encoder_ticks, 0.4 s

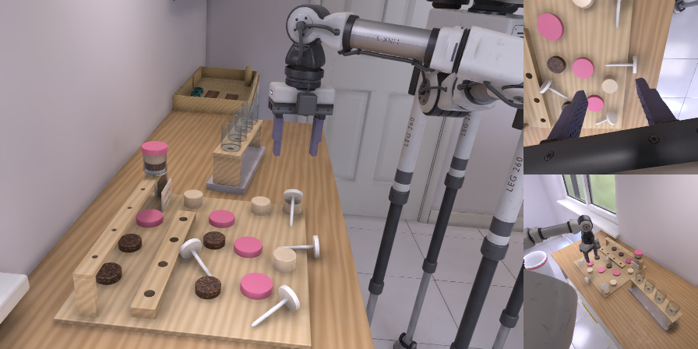R joints -60 108 78 116 70 93 53, 660 -6 219, 2 2 -100, -93 37 -1, 61. Torso joints 677. Base. Camera 1143 601 515, -51 -75 -42, -84 53 7
1364,3274,2935,3370,2849,3105,2653,61,677,0,0,2048

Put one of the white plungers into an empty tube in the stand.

1390,3308,2938,3439,2856,3088,2191,61,677,0,0,2048
